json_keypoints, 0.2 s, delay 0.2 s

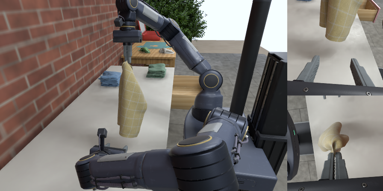R 436 -16 1229, -1 20 -98, 100 -1 -1, 2. L 434 219 955, 2 -89 -45, -100 -1 -3, 60. Base. Camera 214 729 1457, 19 -87 -46, -98 -19 -3
{"right": {"points": [437.0, -40.8, 1346.9, 424.9, -16.1, 1229.6, 447.3, -16.4, 1229.3]}, "left": {"points": [431.9, 325.8, 1008.9, 394.3, 218.4, 953.4, 474.7, 219.1, 955.8]}, "base": [0.0, 0.0, 0.000]}

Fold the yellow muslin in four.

{"right": {"points": [430.0, -41.3, 1349.8, 422.9, -13.1, 1232.7, 445.8, -17.5, 1232.6]}, "left": {"points": [433.5, 330.5, 1008.1, 395.4, 222.6, 954.0, 475.8, 223.3, 955.6]}, "base": [0.2, 0.2, 0.000]}
